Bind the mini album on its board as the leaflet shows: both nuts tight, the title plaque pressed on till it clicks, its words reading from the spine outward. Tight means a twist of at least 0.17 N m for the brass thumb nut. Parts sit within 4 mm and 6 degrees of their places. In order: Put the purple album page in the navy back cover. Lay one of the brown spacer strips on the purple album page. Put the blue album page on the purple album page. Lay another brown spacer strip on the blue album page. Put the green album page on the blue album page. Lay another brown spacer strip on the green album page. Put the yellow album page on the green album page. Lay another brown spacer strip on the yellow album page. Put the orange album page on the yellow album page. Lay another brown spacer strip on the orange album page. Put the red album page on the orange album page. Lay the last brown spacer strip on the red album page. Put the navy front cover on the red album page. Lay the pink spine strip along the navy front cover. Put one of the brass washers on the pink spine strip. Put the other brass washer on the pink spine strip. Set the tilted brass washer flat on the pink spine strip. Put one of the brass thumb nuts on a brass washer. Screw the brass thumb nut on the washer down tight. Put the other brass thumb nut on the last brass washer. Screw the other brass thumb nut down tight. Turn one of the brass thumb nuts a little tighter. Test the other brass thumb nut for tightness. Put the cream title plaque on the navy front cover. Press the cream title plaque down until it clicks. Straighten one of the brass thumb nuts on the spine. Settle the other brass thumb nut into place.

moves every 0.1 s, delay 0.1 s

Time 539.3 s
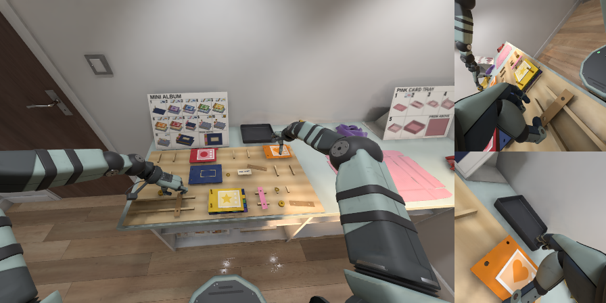C545 R566635398499600501492499600081t513477596i518603596m503603598r490603594e572559307 L452634325501600500400501492020t514483590i514438591m505463562r492466556e402540276

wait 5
L501500499
hold
L501499499
hold
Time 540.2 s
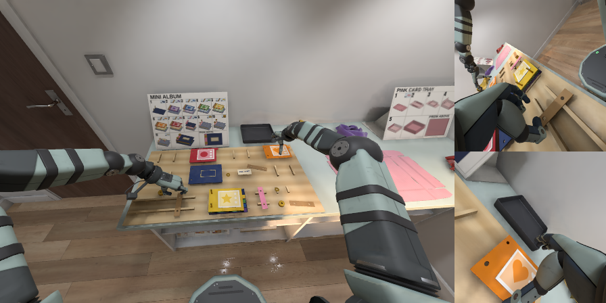C545 R566635398499600501492499600081t513477596i518603596m503603598r490603594e572559307 L452634325501600500400501493020t514483590i514438591m505463562r492466556e402540277

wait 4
L500503496
L501507493
L502512490500501501500
L503517487
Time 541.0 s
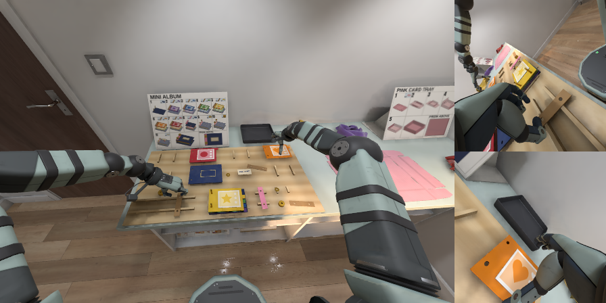C545 R566635398499600501492499600081t513477596i518603596m503603598r490603594e572559307 L452635324501600500400501493020t514483590i514438591m505463562r492466556e402540277

L503519490
L501519493
L500515496
L500509499
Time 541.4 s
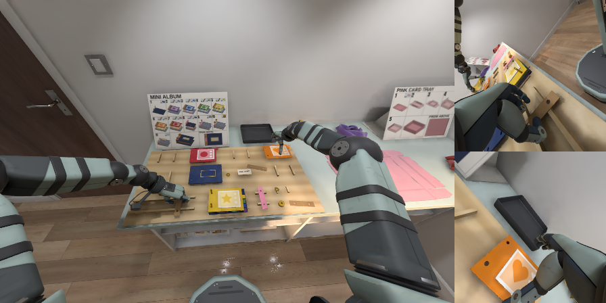C545 R566635398499600501492499600081t513477596i518603596m503603598r490603594e572559307 L453643320500600500400500494020t514483590i514438591m505463562r492466556e402544279

L500504499
hold
hold
Lt500498500i500502500
Lt501495500i501505500
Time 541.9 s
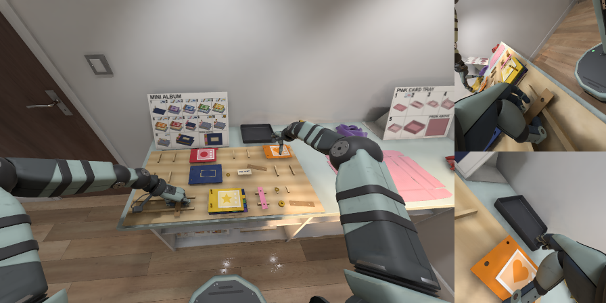C545 R566635398499600501492499600081t513477596i518603596m503603598r490603594e572559307 L453646320500600500400500494020t514483590i514438591m505463562r492466556e402546280

hold
Li500505500
Lt500498500i500505500
Li500505500
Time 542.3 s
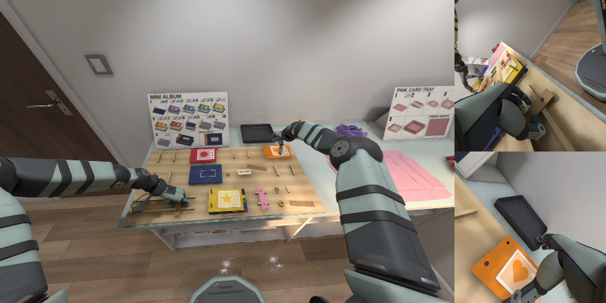C545 R566635398499600501492499600081t513477596i518603596m503603598r490603594e572559307 L453646320500600500400500494014t514479590i515442591m505463562r492466556e402546280

Lt500498500i501505500
Lt500497500i500505500
Lt500500499i500501499r500500499
Lt500497498i500503498m500500498r500500498
